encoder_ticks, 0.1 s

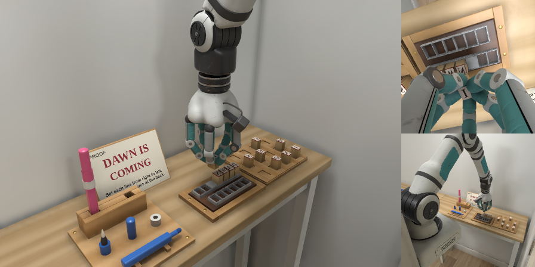R joints -7 47 99 -1 34 -25, 600 69 81, 0 -1 -100, 84 55 0, 11, tips 0 -15 146, 10 -4 141, 7 8 143, -7 13 146, -15 -5 144. Torso joints 767. Base. Camera 118 361 420, 78 -43 -45, -47 -88 1
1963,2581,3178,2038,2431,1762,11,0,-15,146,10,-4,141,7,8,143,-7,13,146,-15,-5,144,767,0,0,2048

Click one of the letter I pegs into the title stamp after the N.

1936,2575,3198,2045,2421,1779,8,0,7,130,-6,2,130,-7,-9,128,5,-16,122,7,1,128,767,0,0,2048
